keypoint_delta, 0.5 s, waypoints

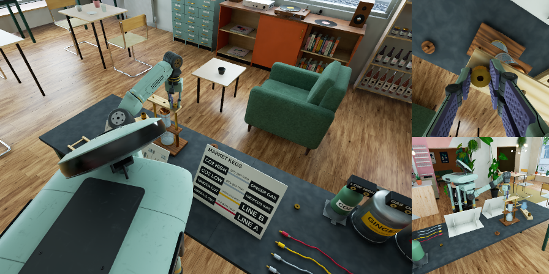R -129 724 998, 0 100 0, -100 0 6, 25. Base. Camera 1073, 3 69 72, 100 -5 0

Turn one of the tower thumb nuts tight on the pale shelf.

R500500502511500506488500493 B500500500
